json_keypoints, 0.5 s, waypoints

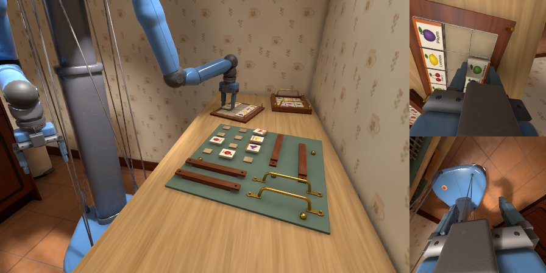R 159 -210 836, 0 0 -100, 0 -100 0, 94. L 110 643 839, 0 0 -100, -96 -29 0, 47. Base. Camera 945 -206 1233, -69 57 -44, 63 77 0
{"right": {"points": [159.3, -210.0, 956.3, 159.3, -153.0, 836.3, 159.3, -267.0, 836.4]}, "left": {"points": [110.1, 643.1, 959.5, 78.2, 633.1, 839.4, 142.5, 652.8, 839.5]}, "base": [0.0, 0.0, 0.000]}

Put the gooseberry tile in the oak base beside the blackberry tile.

{"right": {"points": [159.3, -210.2, 956.3, 159.3, -153.2, 836.3, 159.4, -267.2, 836.3]}, "left": {"points": [110.9, 642.8, 949.2, 71.8, 630.6, 829.2, 150.5, 654.7, 829.3]}, "base": [0.0, -0.1, 0.000]}
